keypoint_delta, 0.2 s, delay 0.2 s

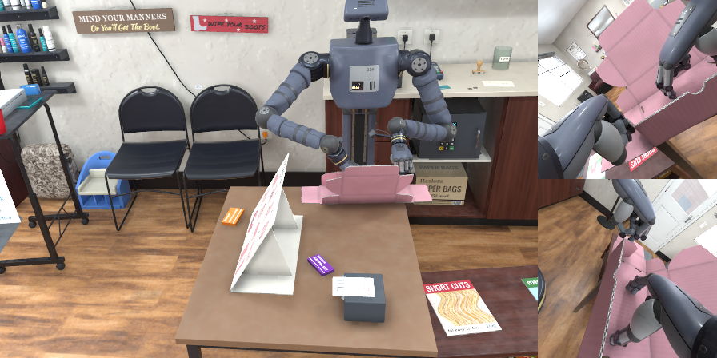R 284 1012 1651, 1 100 -2, 95 -1 -31, 84, tips 15 -4 125, 23 96 125, 6 95 125, -10 40 66, -22 39 60. L 444 982 1672, -2 95 -31, 5 31 95, 0, tips 21 -44 80, 18 -45 123, 6 -44 75, -10 -40 66, -22 -39 60. Base. Camera 1828, -3 49 87, 100 6 0

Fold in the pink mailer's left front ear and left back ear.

R499513499493499505502502502t501503500i500500500m499509501r500500500l501500500 L447510500499500500499500500t501499500i499496501m500500500r500500500l500500500 B500500501
